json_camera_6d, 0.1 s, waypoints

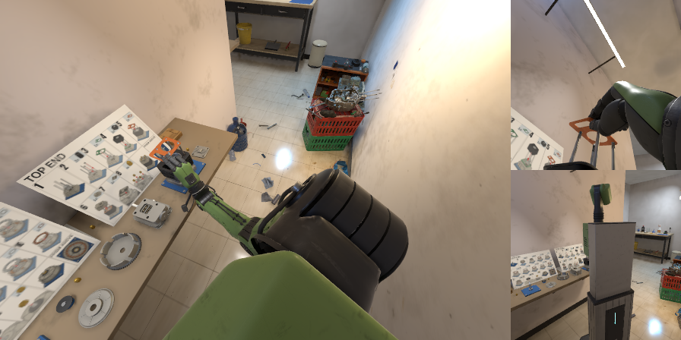R -334 -40 644, -74 -63 24, 14 -50 -85, 0, tips 15 40 124, 23 51 126, 8 51 125, -10 34 65. Base. Head -49 54. Camera 698, 0 -58 -81
{"arm": {"position": [-0.334, -0.040, 0.644], "rotation": [-0.659, 0.595, -0.460, 0.145, -0.499, -0.854], "gripper": 0.000, "thumb": [0.015, 0.040, 0.124], "index": [0.023, 0.051, 0.126], "middle": [0.008, 0.051, 0.125], "ring": [-0.010, 0.034, 0.065]}, "base": [0.000, 0.000, 0.000], "head": [-0.850, 0.950]}

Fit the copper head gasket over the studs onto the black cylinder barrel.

{"arm": {"position": [-0.334, -0.040, 0.644], "rotation": [-0.657, 0.598, -0.458, 0.142, -0.499, -0.855], "gripper": 0.000, "thumb": [0.018, 0.065, 0.112], "index": [0.020, 0.038, 0.120], "middle": [0.005, 0.040, 0.119], "ring": [-0.010, 0.034, 0.064]}, "base": [0.000, 0.000, 0.000], "head": [-0.848, 0.950]}
